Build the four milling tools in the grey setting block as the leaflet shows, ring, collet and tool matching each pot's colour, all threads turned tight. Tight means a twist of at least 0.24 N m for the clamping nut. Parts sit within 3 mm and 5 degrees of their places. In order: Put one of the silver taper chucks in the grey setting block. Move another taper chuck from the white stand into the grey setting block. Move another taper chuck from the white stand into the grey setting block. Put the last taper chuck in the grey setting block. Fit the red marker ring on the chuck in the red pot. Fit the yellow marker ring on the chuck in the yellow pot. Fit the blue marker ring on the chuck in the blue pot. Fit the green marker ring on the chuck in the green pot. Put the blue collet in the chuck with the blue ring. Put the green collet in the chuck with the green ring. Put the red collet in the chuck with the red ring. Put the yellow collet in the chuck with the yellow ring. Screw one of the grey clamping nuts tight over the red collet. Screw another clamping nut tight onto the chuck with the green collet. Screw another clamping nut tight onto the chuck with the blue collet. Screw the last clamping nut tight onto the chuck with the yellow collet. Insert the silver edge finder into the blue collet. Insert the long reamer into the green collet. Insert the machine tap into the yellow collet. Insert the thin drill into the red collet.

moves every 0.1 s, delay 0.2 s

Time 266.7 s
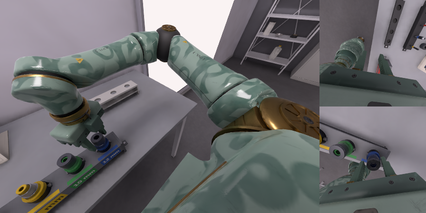C546 R450583290499600500506500600047e504526338 L392569195500600500432500573035e404543130 E454546

R501500500500446501500
R501499500500445501500
R500499500500444500500
R500500500501445500500
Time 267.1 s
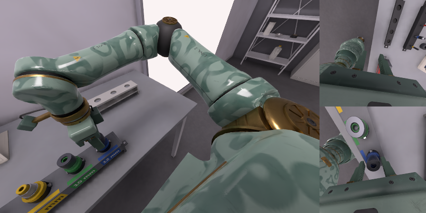C546 R450583290499600500440500580047e504522337 L392569195500600500432500573035e404543130 E454546

R500499499501445500500e499496498
R501499500500445500500
R501499500500444500500
R500500500500445500500
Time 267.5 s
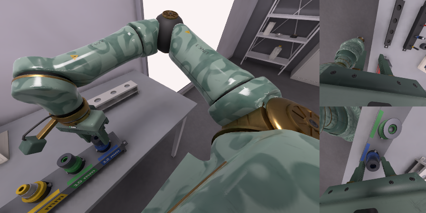C546 R450583290499600500401499511047e505519337 L392569195500600500432500573035e404543130 E454546

R500500499500445500500
R500500500500446500500
R501499500500445500500
R501499500501447500500
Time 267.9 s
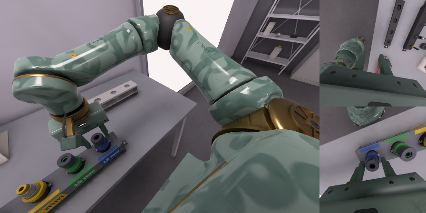C546 R450583290499600500431499427047e505517336 L392569195500600500432500573035e404543130 E454546

R501499500501457500500
R500499500500470500500
R500500500500485500500
hold
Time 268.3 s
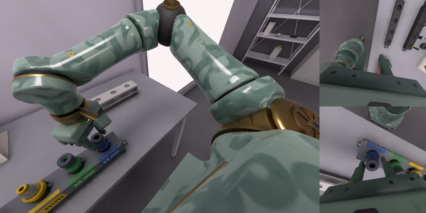C546 R450582290499600500494500400047e505514335 L392569195500600500432500573035e404543130 E454546

hold
R501499499500500500460
R501499500500500500460
R500499500500500500460
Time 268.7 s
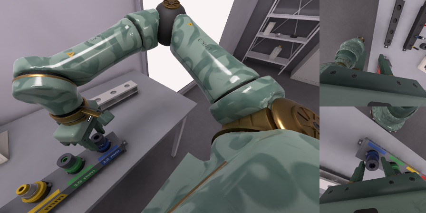C546 R450583290499600500502500400047e505514335 L392568195500600500432500573035e404543130 E454546

R500500499500500500490
R500500499500500500490
R500500499500500500490
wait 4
R500500499500513501500
R500500499500527501500
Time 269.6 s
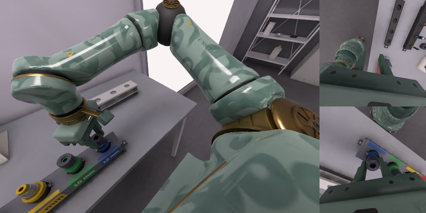C546 R450582290500600500503500400035e505514335 L392568195500600500432500573035e404543129 E454546

R500500499500540500500
R500500499499550500500
R501500499499555500500
R501500499499555500500
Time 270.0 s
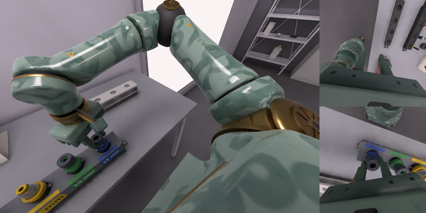C546 R450582290499600500469500405035e505515335 L392568195500600500432500573035e404543129 E454546

R501499499500556500500
R501499499500556500500
R500499499499555500500
R500499499499556500500
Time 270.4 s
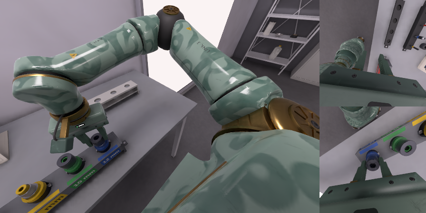C546 R450583290499600500414499449035e505517336 L392568195500600500432500573035e404543129 E454546

R501499499499555500500
R501499499499556500500
R501499499499555500500
R501499499499555500500
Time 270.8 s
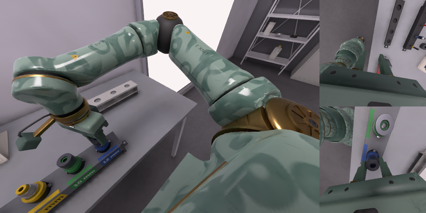C546 R450583290499600500407499538035e505520337 L392568195500600500432500573035e404543129 E454546

R501499499499556500500
R501499499499555499500
R501499499499555500500
R501499498499555500500e498515502
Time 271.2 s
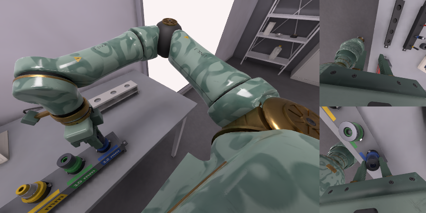C546 R450583291499600500464499593035e504523338 L392568195500600500432500573035e404543129 E454546

R501499498499555500500
R501499498499556500500
R501499498499555500500
R501499498499555500500
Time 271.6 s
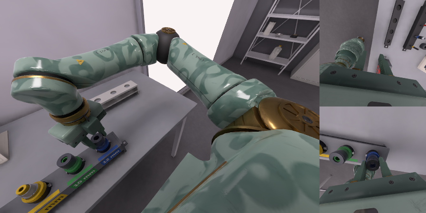C546 R450583290499600501544500590035e504528338 L392569195500600500432500573035e404543129 E454546

R501499498498556500500
R501499498499556500500
R501499499499556500500
R501499499499555500500
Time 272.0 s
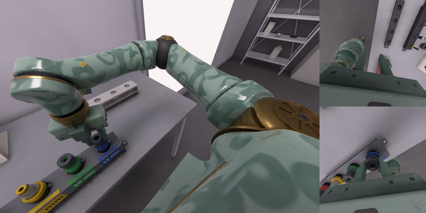C546 R450583290499600501595501530035e503533339 L392569195500600500432500573035e404543129 E454546

R501499499499555500500
R501499498499553500500
R501499498499543500500
R501499498499530500512
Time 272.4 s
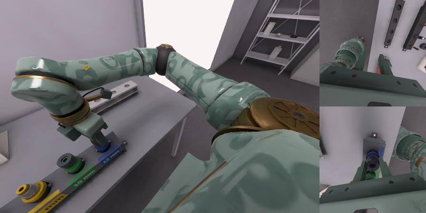C546 R450583291499600500591501460035e503539339 L392569195500600500432500573035e404543129 E454546

R501499498499516499500
hold
R500499500
R500499500500497500500
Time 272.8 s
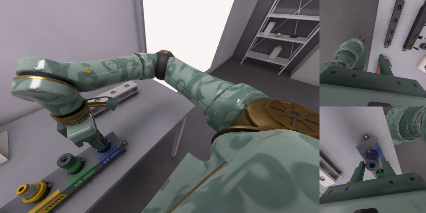C546 R450583290499600500555501416047e502542339 L392569195500600500432500573035e404543130 E454546

R500500500500487501500
R500500500500474501500
R501500500500461500500
R501500500500451500500
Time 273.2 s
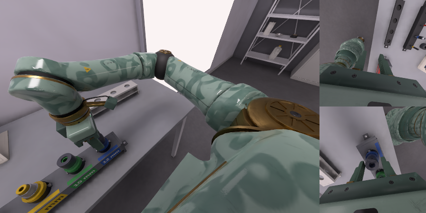C546 R450583290499600500561500421047e502542339 L392569195500600500432500573035e404543130 E454546

R500499500500446500500
R500499500501445500500
R500499500501445501500
R501499500500445501500
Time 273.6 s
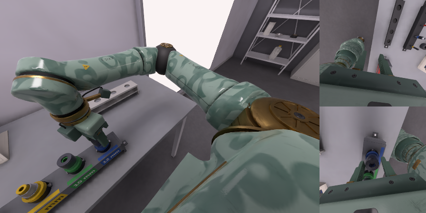C546 R450583290500600500597500476047e503537339 L392569195500600500432500573035e404543130 E454546

R501499500500445500500
R500500500500446500500
R500500500500446500500
R500499500500445500500e501492499
